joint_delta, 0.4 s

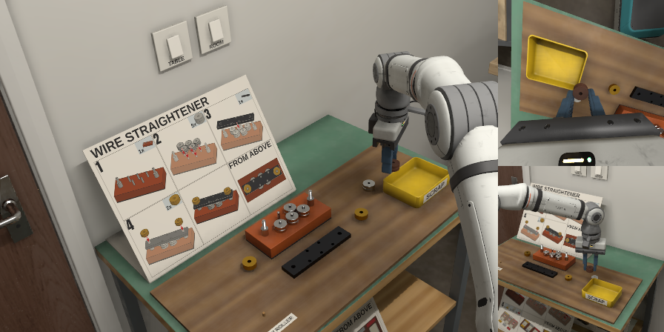R joints 59 48 62 0 69 -60, 410 -587 104, 0 0 -100, -1 100 0, 27. Torso joints 436. Camera 147 405 825, 44 -69 -57, -88 -47 -10

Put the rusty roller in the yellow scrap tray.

R558550430500519448490
